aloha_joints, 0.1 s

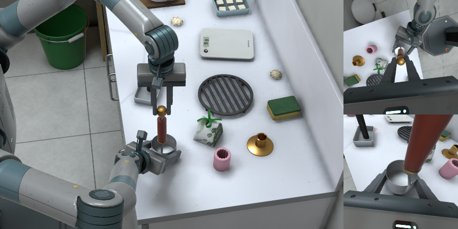R joints -66 138 42 129 4 -25 99, 599 -87 25, 52 63 -58, 77 -64 0, 79. L joints 132 -6 -115 67 -40 84 144, 582 -124 260, 0 0 -100, -99 12 0, 28. Torso joints 548. Camera 438 -1201 1495, 10 65 -76, 99 -15 1
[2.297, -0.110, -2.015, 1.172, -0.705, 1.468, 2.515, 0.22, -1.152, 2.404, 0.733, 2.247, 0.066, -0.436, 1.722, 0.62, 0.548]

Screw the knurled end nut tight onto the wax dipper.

[2.283, -0.105, -2.024, 1.211, -0.718, 1.428, 2.532, 0.14, -1.155, 2.402, 0.735, 2.248, 0.061, -0.440, 1.721, 0.54, 0.548]
